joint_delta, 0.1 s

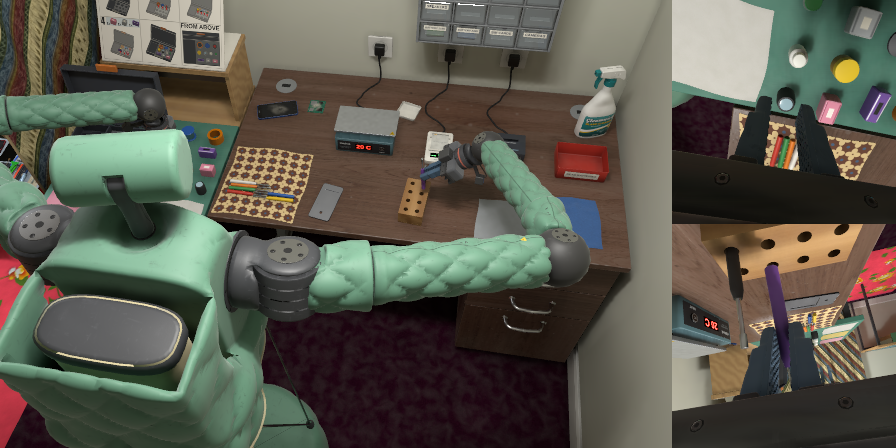R joints 70 74 -91 94 137 -61 -93, 700 -463 300, 0 76 -65, -100 0 0, 11. L joints 87 62 -103 123 80 -78 -28, 624 288 334, 0 0 -100, 100 0 0, 23. Torso joints 697. Base. Camera -483 -491 1673, 57 15 -81, 19 -98 -5

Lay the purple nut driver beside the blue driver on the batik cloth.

R539508493538403498587489 B500500500
